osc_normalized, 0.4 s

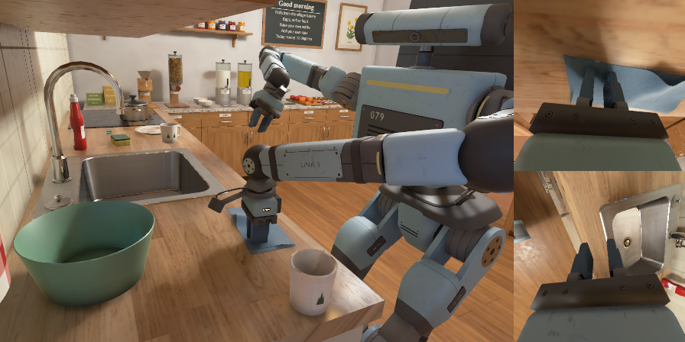R 451 -249 190, 52 29 -80, 85 -9 52, 26. L 606 89 15, 0 0 -100, -12 -99 0, 18. Camera 898 666 396, -42 -85 -33, -90 43 4

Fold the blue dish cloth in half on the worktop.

[0.000, 0.000, 0.000, 0.000, 0.000, 0.000, 0.46, -0.003, -0.017, 0.076, -0.005, -0.011, 0.007, 0.33]
